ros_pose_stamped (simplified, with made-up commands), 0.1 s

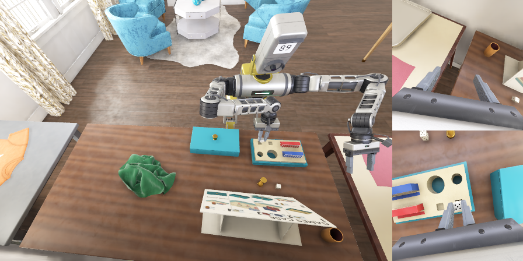R 325 -12 872, 26 -1 -96, -4 -100 0, 18. L 525 337 939, 70 9 -71, 13 -99 1, 78. Base. Camera 823 -310 1674, -57 -6 -82, -2 100 -6
right_pose: {position: {x: 0.3247, y: -0.0116, z: 0.8721}, orientation: {x: 0.991, y: -0.021, z: 0.133, w: 0.002}}
right_gripper: {position: 0.0183}
left_pose: {position: {x: 0.5245, y: 0.3369, z: 0.9386}, orientation: {x: -0.921, y: -0.063, z: -0.383, w: 0.022}}
left_gripper: {position: 0.0785}
base: {forward: 0.0000, left: 0.0000, turn_left: 0.000}

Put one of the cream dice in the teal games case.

right_pose: {position: {x: 0.3219, y: -0.0114, z: 0.8583}, orientation: {x: 0.991, y: -0.033, z: 0.131, w: 0.005}}
right_gripper: {position: 0.0146}
left_pose: {position: {x: 0.5247, y: 0.3368, z: 0.9384}, orientation: {x: -0.921, y: -0.063, z: -0.383, w: 0.022}}
